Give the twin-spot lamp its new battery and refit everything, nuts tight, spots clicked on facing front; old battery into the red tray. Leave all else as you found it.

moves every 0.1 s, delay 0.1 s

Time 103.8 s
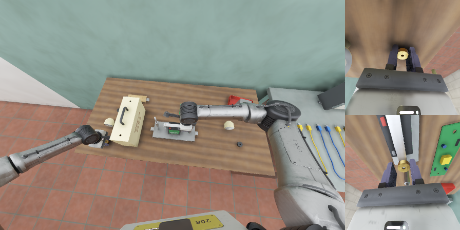C566 R520655300500600500511500599034e599601291 L397685285500600500489500401023e361590231 E493566

R485500514
R472499510
R483499502
R502499496
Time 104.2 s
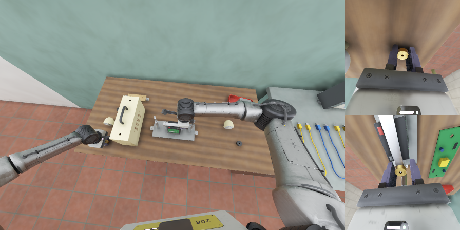C566 R514656303500600499510501599034e596602293 L397685285500600500489500401023e361589231 E493566

R510499495
hold
hold
hold
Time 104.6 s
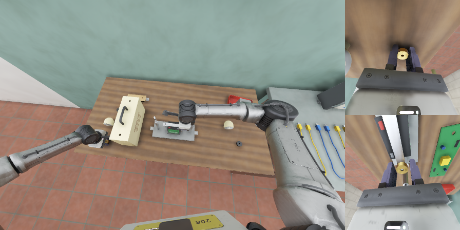C566 R516656302500600500511500599034e597602292 L397685285500600500489500401023e361590231 E493566

hold
hold
R500486500 L500486500
R500470500 L501470501
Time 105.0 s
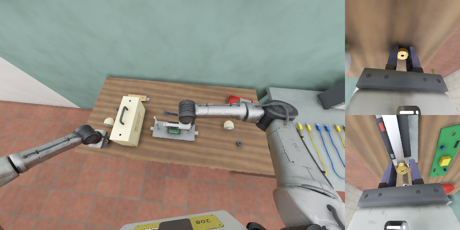C566 R516655302500600500511500599034e597602292 L397685285500600500489500401023e361590231 E493566

R500454501 L504454502e492478490
R500445501500500500503e501470509 L508445503
R500440501e501467509 L514440504
R503443500e502468507 L520441504
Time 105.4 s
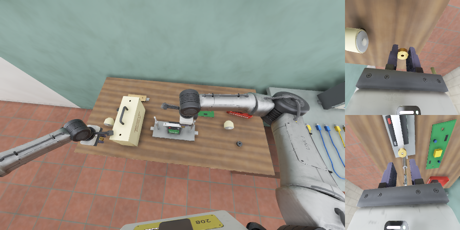C566 R516635302500600500511500599034e598593295 L400665286500600500489500401023e358582227 E493566

R515457498 L528445505
R529472497 L535449507
R545491495 L542453509
R556505494 L546457510
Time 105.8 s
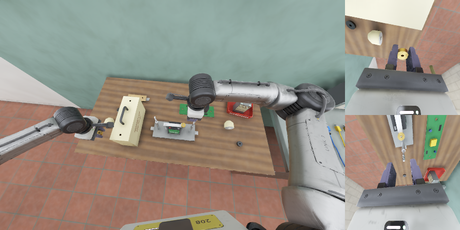C566 R525618301500600500511500599037e603582295 L412641288500600500489500401023e358575229 E493566

R558513493 L549463510
R554514493 L552468510e521487543
R541512495 L555473511e527487547
R528509497 L557476512e532489548
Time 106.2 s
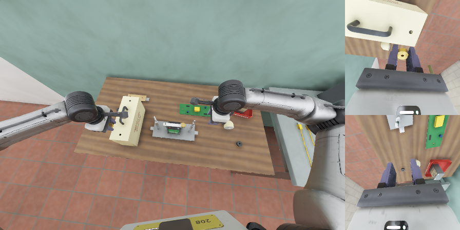C566 R548623298500600500511500599037e625582280 L434625292500600500489500401023e365571245 E493566

R514505499 L558479513e536491547
L558481513e540491545
L559485512e545491543
L560488513
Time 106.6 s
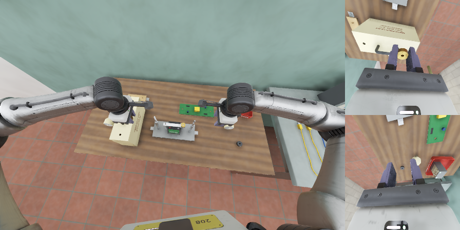C566 R553625298500600500511500599037e632582274 L459617297500600500489500401023e380566265 E493566

L561494513
L559502512
L549517509
R500500500 L536531507
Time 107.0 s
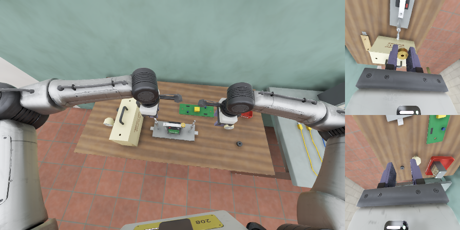C566 R553624298500600500511500599037e631582274 L484615303500600500489500401023e402565281 E493566

L519547504e519525508
L506556502e508529502
L499555500e504531499
L498548500e502526498
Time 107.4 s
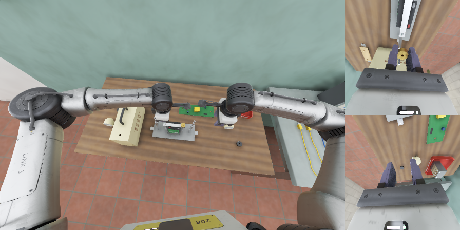C566 R553625298500600500511500599037e631582274 L492636304500600500489500401023e413575286 E493566

L499535500
L500522500
L500510500
L500503500
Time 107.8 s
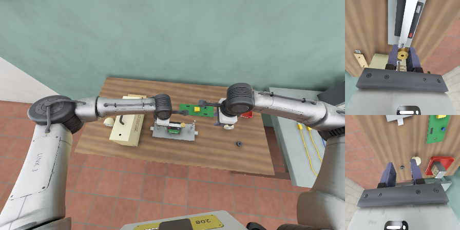C566 R553625298500600500511500599037e631582274 L491649304500600500489500401023e414584285 E493566

hold
hold
L499502500
L499505501
L499507501
